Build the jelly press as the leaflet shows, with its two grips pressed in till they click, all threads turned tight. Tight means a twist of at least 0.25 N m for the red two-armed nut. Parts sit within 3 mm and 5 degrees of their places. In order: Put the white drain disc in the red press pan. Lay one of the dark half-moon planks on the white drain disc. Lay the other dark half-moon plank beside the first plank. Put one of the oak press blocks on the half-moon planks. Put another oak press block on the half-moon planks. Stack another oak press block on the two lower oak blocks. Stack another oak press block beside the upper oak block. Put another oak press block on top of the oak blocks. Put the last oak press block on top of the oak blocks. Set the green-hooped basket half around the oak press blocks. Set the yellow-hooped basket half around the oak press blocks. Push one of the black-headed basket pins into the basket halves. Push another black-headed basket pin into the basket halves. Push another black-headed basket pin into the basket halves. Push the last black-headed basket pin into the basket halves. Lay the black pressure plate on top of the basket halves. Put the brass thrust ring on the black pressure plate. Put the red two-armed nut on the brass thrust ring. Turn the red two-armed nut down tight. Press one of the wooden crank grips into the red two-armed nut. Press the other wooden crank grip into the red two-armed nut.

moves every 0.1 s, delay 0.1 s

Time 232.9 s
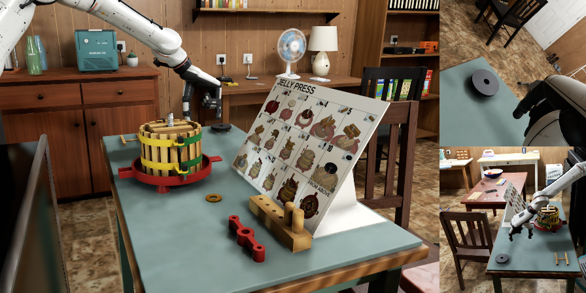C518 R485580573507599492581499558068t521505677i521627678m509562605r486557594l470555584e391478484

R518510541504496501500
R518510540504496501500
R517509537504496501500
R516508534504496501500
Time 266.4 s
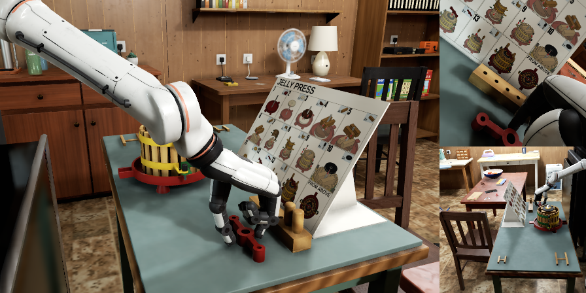C518 R511596403504600500593496537020t522537677i522596678m509562605r486557594l470556585e388492411

Rt500504500i500494500
Rt500505500i500499500
Ri500500499
Rt500504499i501492498r500500499
Rt501511497i502483496m500500496r500500496l501500497
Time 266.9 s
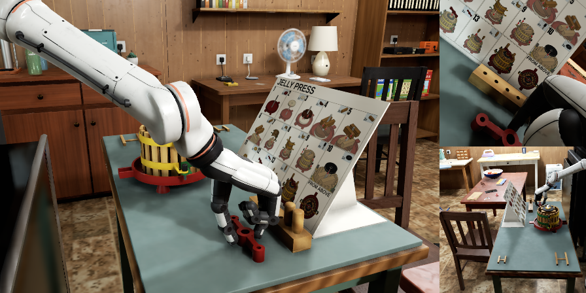C518 R511596403504600500593496537015t522542677i522594678m509562606r486557594l470556585e388492411

Rt501519494i503475493l501501496
Rt502522493i504475492m500500495r500500496
Rt502523493m500500495r500500496l501501496
Rr500500496
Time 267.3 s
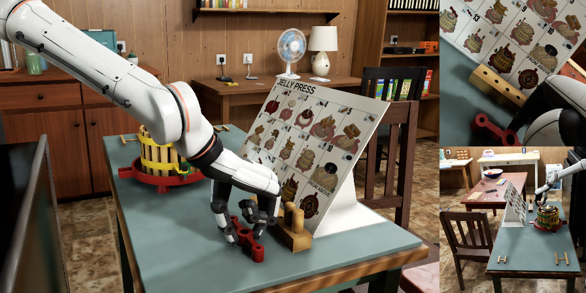C518 R511596403504600500593497537013t522542677i522591678m509562601r486557590l470557581e388492411

Ri503477493m500500496r500500496l501501497
Rm500500496r499501496l500501497
hold
R499494501m500500496r500501496l500501497
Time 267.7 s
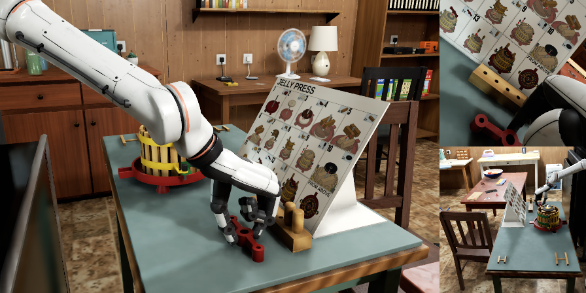C518 R511596403504600500593496537013t522542677i522590678m509562595r486557585l470558577e388492411

R499487502m500500496r500501496l500501497
R496478507
R491472514500498500500m500501497r499502498l500501498
R487466522500496500500
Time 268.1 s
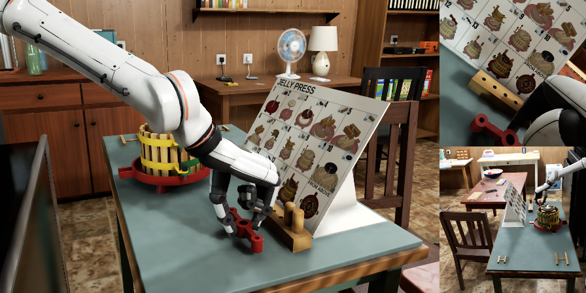C518 R510590405504600501593496537013t522542677i522591678m509562591r486558581l469559574e387489412

R484462527500494500500
R482459531500494500500m500501499r500502499
R481459533500494500500
R481460534500493501500
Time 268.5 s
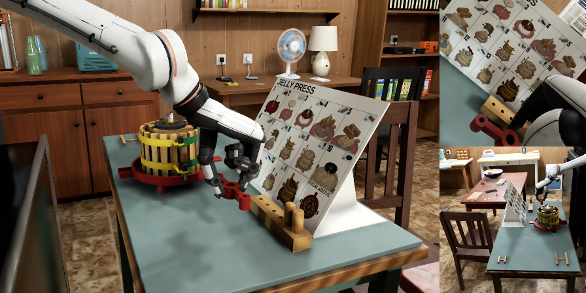C518 R504575417505600501590495544014t522542677i522591678m509564589r486560580l469560573e378480417

R480462535500493501500
R479464537501493501500
R478466538501493501500
R478469539500492501500
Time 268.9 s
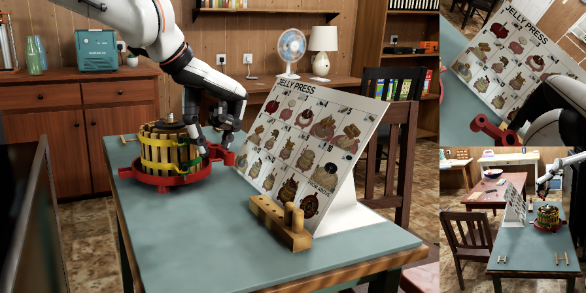C518 R495559433505600501585496553014t522542677i522591678m509564589r486561579l469560573e368471423

R477472541500492501500
R476475543501492501500
R475479543501492501500
R474484545501491501500
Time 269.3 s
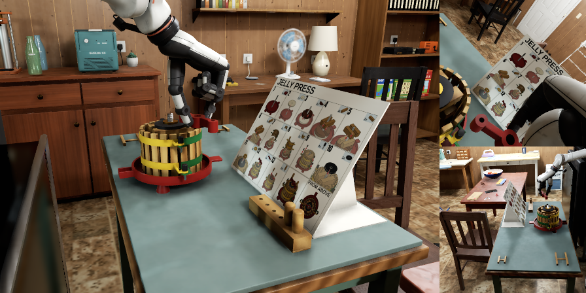C518 R485548450504600501578496562014t522542677i522591678m509564589r486561579l469560573e359466428

R474489547500491501500
R475495545500491501500
R475500544501491500500
R478503538501492500500
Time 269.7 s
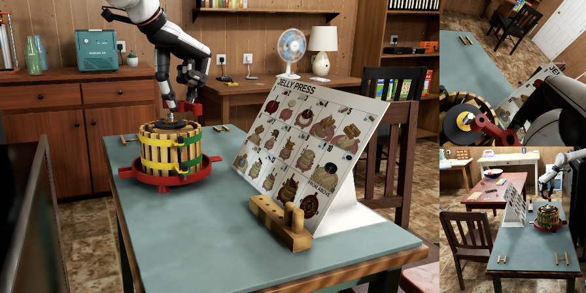C518 R474545471504600501569497572014t522542677i522591678m509564589r486561579l469560573e352463432

R482503531501494501500
R486503524501495501500
R490502516
R494500509501498500500
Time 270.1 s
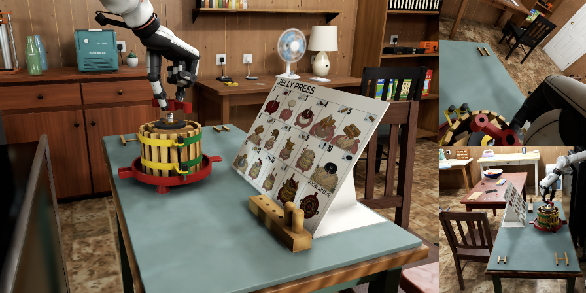C518 R467547484503600501562497578014t522542677i522591678m509564589r486561579l469560573e349462435

R497498503
hold
hold
hold
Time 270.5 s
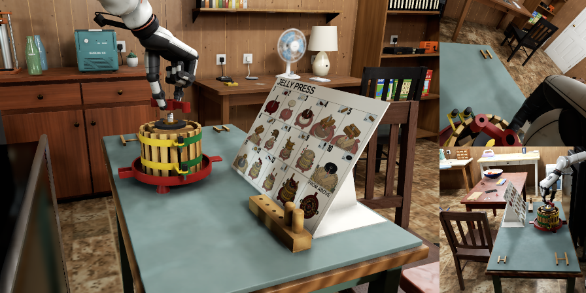C518 R466547485503600502561496579014t522542677i522591678m509564589r486561579l469560573e349462435

hold
hold
R499499498
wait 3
R499499500
R499501499
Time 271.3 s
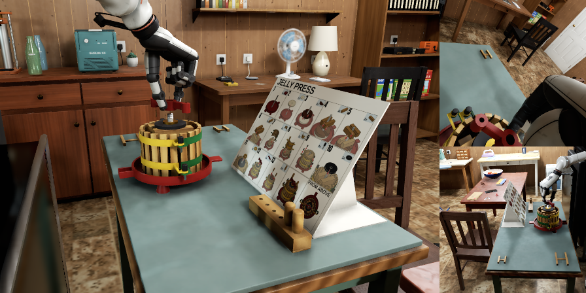C518 R466548485503600502561496579014t522542677i522591678m509564589r486561579l469560573e349462435

R499503499
R499504499
R499504500
R499504499
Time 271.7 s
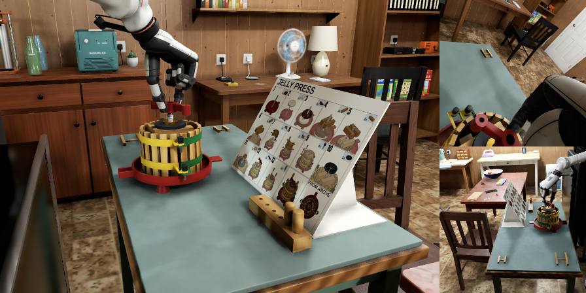C518 R467549485503600502561496579014t522542677i522591678m509564589r486561579l469560573e349462435

R499503499
R499503499
R499502499
R499498499
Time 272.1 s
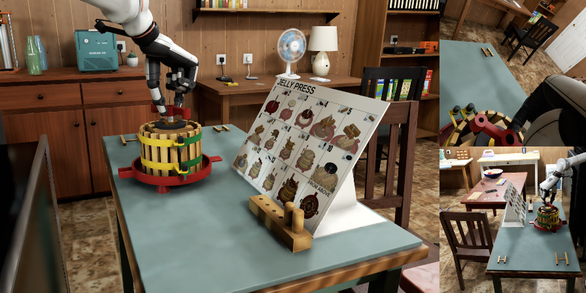C518 R467551485503600502561496579014t522542677i522590678m509564589r486561579l469560573e350462435

hold
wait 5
R499499499500508500500
R499499499500519501500
R498500499500527501500
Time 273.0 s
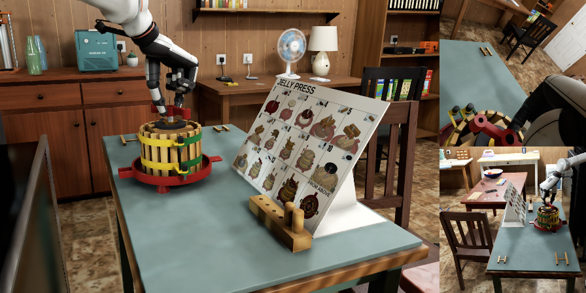C518 R467551485503600502565496576013t522542677i522590678m509564589r486561579l469560573e349462435

R499500498498529499500
R498501496494525496500
R498501494491521496500
R497501494491522498500
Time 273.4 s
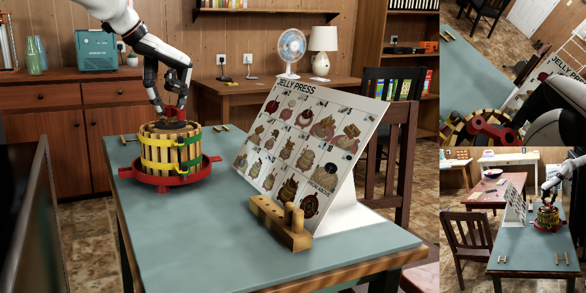C518 R466551484504600499589497545012t522543676i522590678m509564589r486561579l469560573e341460436

R496500496495529500500
R497499501501538501500
R500497505509546500500t501515495
R502496506511535498500
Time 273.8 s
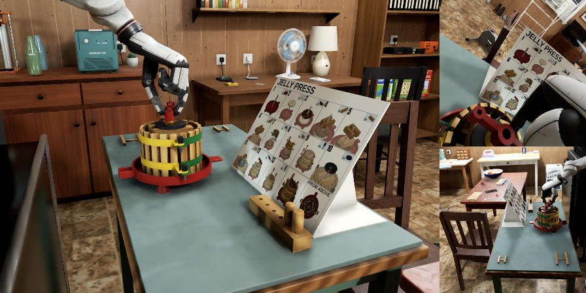C518 R466552482502600493600498504006t522548675i522588678m509564589r486561579l469560573e341460439

R502496505506515498500t506517495
R501496504501503499500t511518495
hold
hold
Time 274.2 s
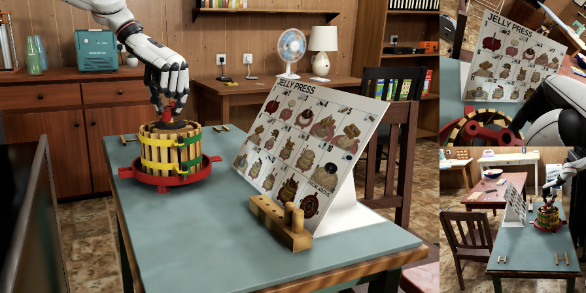C518 R466552483503600502596498472008t515546675i522586678m510564589r486561579l469560573e342460441

R501497503t509514497i502487496
R502495505t503504499i501496499
R502495505t500499500i500501500
R501496504t501499500i500502500
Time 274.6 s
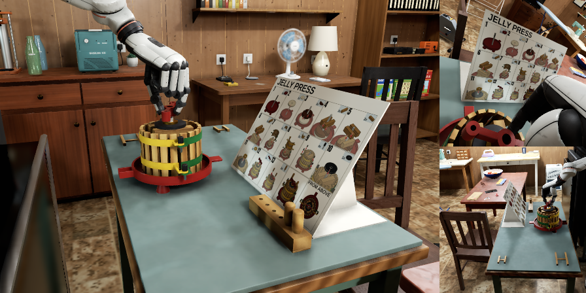C518 R466551484503600502596498472010t513544675i522586678m510564589r486561579l469560573e342460441

R500497500t502500500i499502500
R500499498t503500500i500502500
R499499497t504496500i499507500m500500503r500499502l500499502
R498499497t507489500i500512500m500498507r500498506l501497504
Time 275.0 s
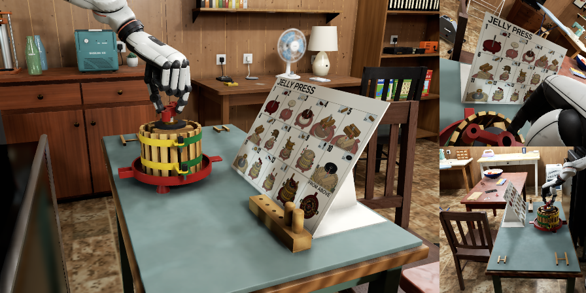C518 R467551484503600502596497472015t513540676i522589678m510564589r486561579l469560573e342460441

R497500497t508481500i499517500m500496508r500498505l501497508
R496500498t506480500i500518500m499500507r500498509l500499505
R495499499t502482500i500518500m499500509r500500506l500499503
R495499499t499484500i500518500m499501508r500500505l501500502
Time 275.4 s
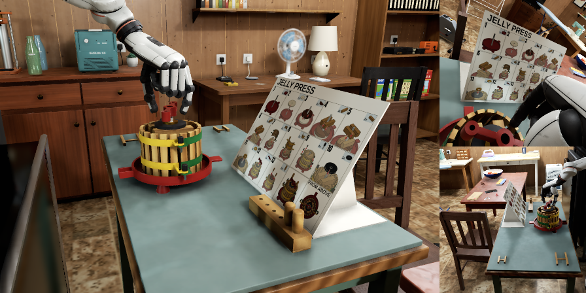C518 R466551483503600502596497472043t522521676i521609678m509562598r486558588l469557580e341460440

R495499499t499485500i500517500r500500503l501500502
R495499499m500500502r500500503l501500502
R494499499r500499502l500500502
R494500499r500499502l500500502
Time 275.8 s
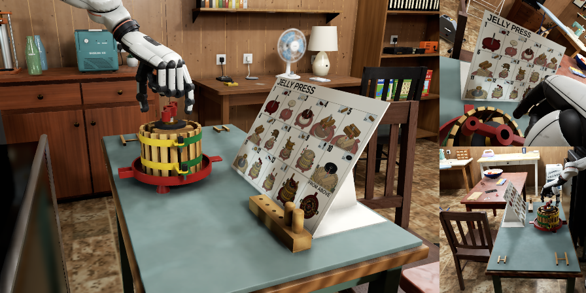C518 R464551483503600502596497472069t521504676i521628678m508562605r486558592l470556582e340460440

R495499499l500500502
R495499499t500500501
R495499499l501499501
R495499499
